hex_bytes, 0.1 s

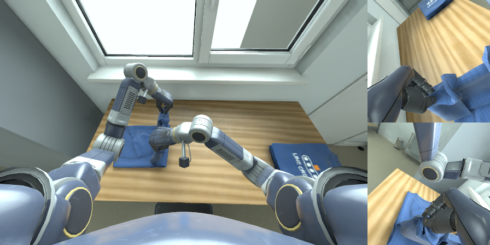R -111 496 198, -26 97 0, -95 -25 16, 0, tips 13 40 125, 21 51 126, 1 51 125, -13 47 122, -28 49 109. L -102 500 406, -17 99 0, -98 -17 -8, 1, tips 16 -36 125, 21 -53 126, 1 -51 125, -12 -47 122, -28 -49 109. Base. Head 0 56. Camera 1518, 0 83 56, 100 0 0

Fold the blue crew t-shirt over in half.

81487B8927C480A7EEFE78008008008008008008008008008008008008008008007F58838917D17F7826FFF800800800800800800800800800800800800800800800800800800800800
